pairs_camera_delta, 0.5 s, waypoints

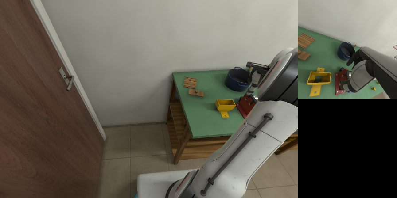R 582 -67 814, 2 67 74, 44 -67 60, 44, tips 21 22 177, 22 111 178, 9 62 106, -14 57 94, -30 56 84. Base. Head -5 48. Camera 767, 0 -67 -74

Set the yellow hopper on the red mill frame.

position x=-76 y=+67 z=+76 rotation rx=+0.1 ry=-17.5 rz=-18.6 grip=-1 thumb thumb_x=+0 thumb_y=+0 thumb_z=+0 index index_x=+0 index_y=+0 index_z=+0 middle middle_x=+0 middle_y=+0 middle_z=+0 ring ring_x=+0 ring_y=+0 ring_z=+0 little little_x=+0 little_y=+0 little_z=+0 | base forward=+0 left=+0 turn_left=+0.0
